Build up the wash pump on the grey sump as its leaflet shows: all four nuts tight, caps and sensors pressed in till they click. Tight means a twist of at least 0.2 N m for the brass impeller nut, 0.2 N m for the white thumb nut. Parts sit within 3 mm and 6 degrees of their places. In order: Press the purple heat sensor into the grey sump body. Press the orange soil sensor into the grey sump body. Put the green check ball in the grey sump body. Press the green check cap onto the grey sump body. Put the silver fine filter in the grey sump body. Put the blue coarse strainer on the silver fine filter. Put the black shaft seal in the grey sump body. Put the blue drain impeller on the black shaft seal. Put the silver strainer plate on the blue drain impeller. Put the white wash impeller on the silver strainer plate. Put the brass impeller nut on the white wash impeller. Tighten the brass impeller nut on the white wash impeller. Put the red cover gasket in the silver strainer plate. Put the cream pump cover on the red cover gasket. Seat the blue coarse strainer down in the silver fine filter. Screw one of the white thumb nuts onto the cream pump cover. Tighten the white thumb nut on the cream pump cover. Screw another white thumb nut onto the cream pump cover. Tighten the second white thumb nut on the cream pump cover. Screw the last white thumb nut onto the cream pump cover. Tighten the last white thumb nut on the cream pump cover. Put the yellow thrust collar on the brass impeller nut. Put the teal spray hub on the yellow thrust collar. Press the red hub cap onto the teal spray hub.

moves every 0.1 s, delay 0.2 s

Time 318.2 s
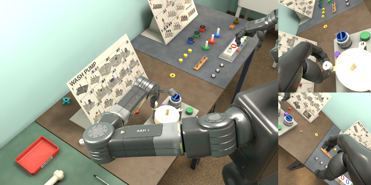C547 R622697508500600500410500544062t515509624i524585626m506585625r490540566l478539560e710681473 L520743464505600499477500403017t514470624i524437625m507439625r490457556l478458551e476684372

L499502497500500500500
hold
L500503497
L501500500t503488497i499509497
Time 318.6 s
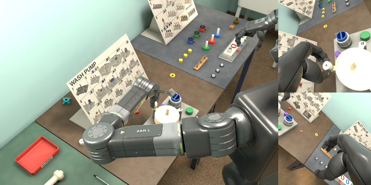C547 R622697508500600500410500544062t515509624i524585626m506585625r490540566l478539560e710681473 L520744463505600498477500403017t514470624i524437625m507439625r490457556l478458551e476684371

hold
L501498501
L500499501
hold
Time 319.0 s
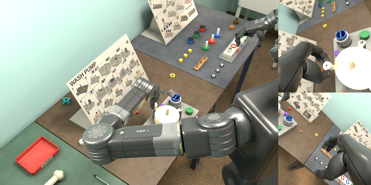C547 R622697508500600500410500544062t515509624i524585626m506585625r490540566l478539560e710681473 L520744463505600498477500403017t515471624i524438625m507439625r490457556l478458551e476684371

L500499500
L500499499
hold
hold
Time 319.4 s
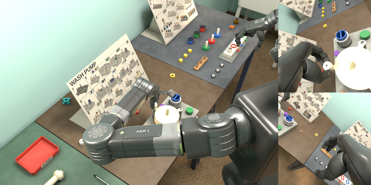C547 R622697508500600500410500544062t515509624i524585626m506585625r490540566l478539560e710681473 L520744463505600499477500403017t515471624i524438625m507440625r490457556l478458551e476684371

L501502499
L501504499
L501504499
hold
hold
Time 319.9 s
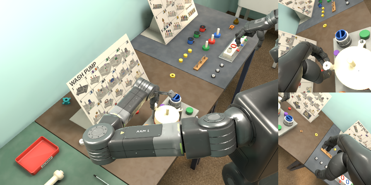C547 R622697508500600500410500544062t515509624i524585626m506585625r490540566l478539560e710681473 L520745463505600499477500403017t515471624i524438625m507440625r490457556l478458551e476685371

L502501500500500503500
L503501500501503505500e499497503
L503501500501515504500
L502501499500529502500
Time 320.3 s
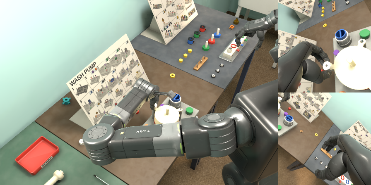C547 R622697508500600500410500544062t515509624i524585626m506585625r490540566l478539560e710681473 L520745463502600499477500403017t515471624i524438625m507440625r490457556l478458551e476685372

L501501500500537500500
L501501500500540500500
L501501499500540500500
L501501499500543500500
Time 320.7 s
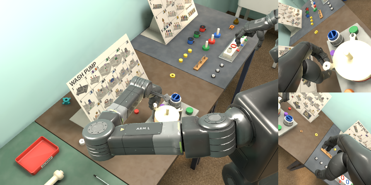C547 R622697508500600500410500544062t515509624i524585626m506585625r490540566l478539560e710681473 L520745463500600500442500419017t516471624i524438625m507440625r490457556l478458551e476682376

L500501499500548500500e508506533
L500501499500553500500
L500501499500554500500
L500501499499555500500
